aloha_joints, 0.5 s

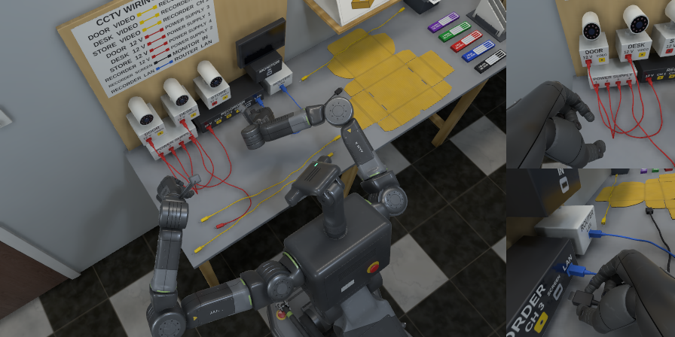R joints 128 9 -116 84 -117 97 -3, 691 -109 839, 71 -2 -71, 0 -100 2, 7, tips 16 31 124, 15 62 125, 6 44 68, -10 42 60, -22 40 54. L joints 153 75 -86 112 -78 87 -115, 466 298 1054, 11 -46 -88, -97 -24 0, 17, tips 15 -25 124, 15 -70 125, 6 -43 74, -10 -40 66, -21 -39 59. Torso joints 99. Base. Camera -116 401 2246, 39 -23 -89, -56 -83 -3
[2.670, 1.316, -1.505, 1.947, -1.357, 1.515, -2.007, 0.17, 0.015, -0.025, 0.124, 0.015, -0.070, 0.125, 0.006, -0.043, 0.074, -0.010, -0.040, 0.066, -0.021, -0.039, 0.059, 2.237, 0.163, -2.033, 1.467, -2.041, 1.701, -0.047, 0.08, 0.016, 0.031, 0.124, 0.015, 0.062, 0.125, 0.006, 0.044, 0.068, -0.010, 0.042, 0.060, -0.022, 0.040, 0.054, 0.099, 0.000, 0.000, 0.000]

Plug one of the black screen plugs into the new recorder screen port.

[2.670, 1.316, -1.505, 1.947, -1.357, 1.515, -2.007, 0.17, 0.015, -0.025, 0.124, 0.015, -0.070, 0.125, 0.006, -0.043, 0.073, -0.010, -0.040, 0.066, -0.021, -0.039, 0.059, 2.218, 0.140, -2.028, 1.367, -2.038, 1.678, -0.079, 0.00, 0.017, 0.039, 0.122, 0.016, 0.053, 0.123, 0.006, 0.044, 0.065, -0.010, 0.042, 0.058, -0.022, 0.041, 0.052, 0.099, 0.000, 0.000, 0.000]
